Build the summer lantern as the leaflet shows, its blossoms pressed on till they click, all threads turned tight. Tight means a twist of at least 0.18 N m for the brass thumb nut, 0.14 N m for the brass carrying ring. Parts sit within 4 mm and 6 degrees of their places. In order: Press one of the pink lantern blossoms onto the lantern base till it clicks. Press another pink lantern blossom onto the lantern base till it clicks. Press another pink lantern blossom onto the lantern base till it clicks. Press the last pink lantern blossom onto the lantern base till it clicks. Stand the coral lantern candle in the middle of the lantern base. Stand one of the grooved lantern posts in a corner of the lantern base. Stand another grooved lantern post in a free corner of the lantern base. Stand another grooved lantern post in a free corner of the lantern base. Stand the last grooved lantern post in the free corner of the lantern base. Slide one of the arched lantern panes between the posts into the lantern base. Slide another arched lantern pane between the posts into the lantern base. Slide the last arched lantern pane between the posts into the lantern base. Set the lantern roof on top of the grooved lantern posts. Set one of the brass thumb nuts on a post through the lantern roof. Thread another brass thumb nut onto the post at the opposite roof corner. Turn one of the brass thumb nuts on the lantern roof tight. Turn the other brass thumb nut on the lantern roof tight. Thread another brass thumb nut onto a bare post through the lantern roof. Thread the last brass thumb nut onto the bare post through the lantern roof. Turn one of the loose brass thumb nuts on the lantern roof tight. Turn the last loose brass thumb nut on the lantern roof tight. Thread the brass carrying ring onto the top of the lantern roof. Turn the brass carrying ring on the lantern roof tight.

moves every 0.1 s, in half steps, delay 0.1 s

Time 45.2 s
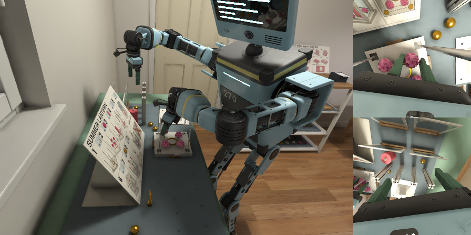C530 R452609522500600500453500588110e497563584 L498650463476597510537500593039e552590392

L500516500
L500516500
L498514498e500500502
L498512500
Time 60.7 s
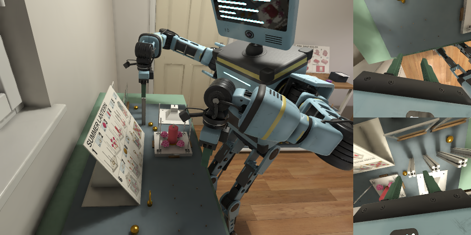C530 R469618495500600500489500599046e490560569 L532610372500600499537500593047e604569349

R500558498
R500562500
R500562500
R500550500
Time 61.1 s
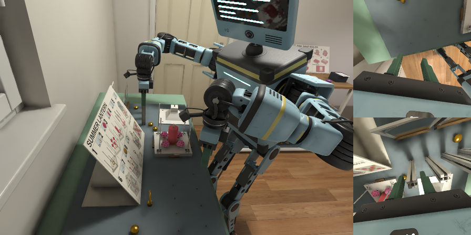C530 R469630495500600500489500599040e489565569 L532610372500600499537500593047e604570349

R500534500e497508494
R500518500
hold
hold
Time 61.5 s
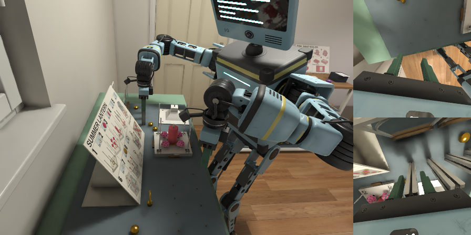C530 R469637495500600500489500599040e488568568 L532610372500600499537500593047e604570349

hold
R500500500500500500469
hold
hold
hold
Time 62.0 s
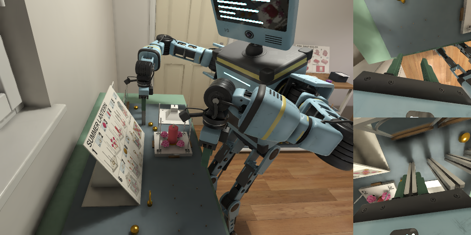C530 R469637495500600500489500599020e488568568 L532610372500600499537500593047e604570349

R500496500
R500480500
R500460500
R501436496
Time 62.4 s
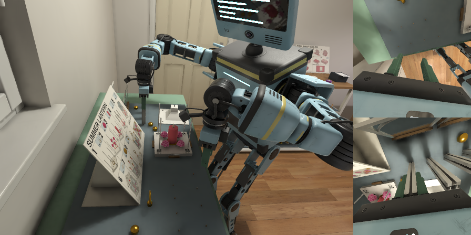C530 R469634495500600500489500599020e488568568 L532610372500600500537500593047e604570349

R506418489
R515414469e499460474
R521422449e496458458
R529432434e493456440
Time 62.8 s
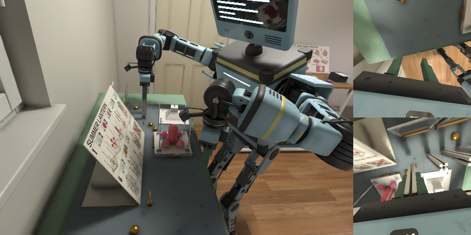C530 R471617490500600500489500599020e489561566 L532610372500600499537500593047e604570349

R533438425
R535448423
R532442421
R532444421
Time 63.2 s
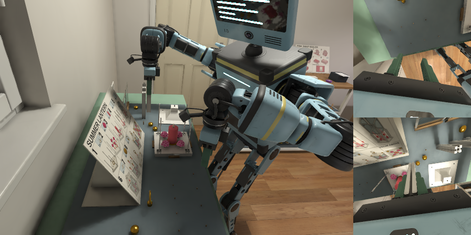C530 R478603474500600500489500599020e488552552 L532610372500600499537500593047e604570349

R534446421
R534444421e516466422
R535444423e523464423
R535444423e529466422
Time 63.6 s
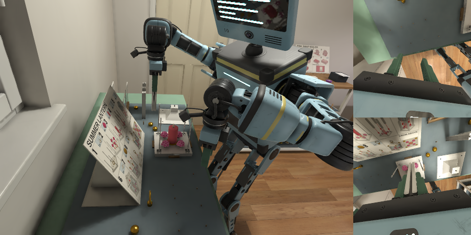C530 R486591456500600500489500599020e490546535 L532610372500600499537501593047e604570349

R533450423e530476417
R531460425e531482423
R529478436e527490436
R518510462e512502465
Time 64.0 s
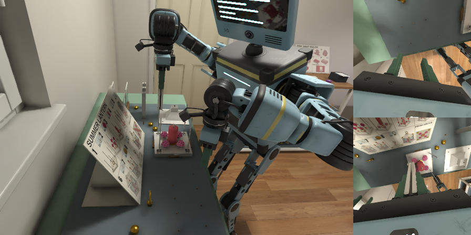C530 R493581439500600500489500599020e497540517 L532610372500600499537501593047e604570349

R504530487
R498522500
R498508502500500498500
hold
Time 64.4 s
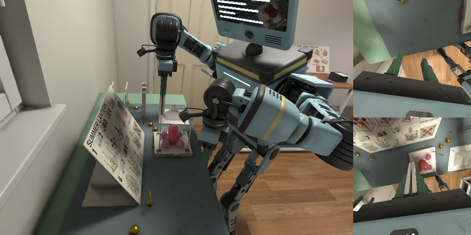C530 R494585436500600500489500599020e498541512 L532610372500600499537500593047e604570349

hold
R500508498
R497514496
R498516498
